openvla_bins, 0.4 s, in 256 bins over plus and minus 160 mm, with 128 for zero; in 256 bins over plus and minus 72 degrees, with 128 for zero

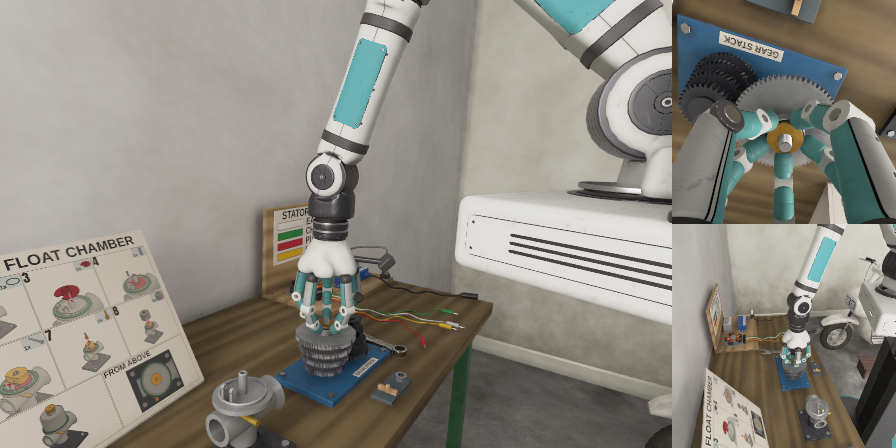R -16 169 702, -4 98 18, -94 2 -34, 29, tips 0 -22 146, 22 -7 146, 13 19 146, -14 18 146, -20 -7 146. Base. Camera 400, 4 -98 -18

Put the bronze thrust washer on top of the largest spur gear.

128 128 128 128 128 128 54 128 125 128 131 127 128 130 131 128 126 130 128 125 127 128 128 128 128
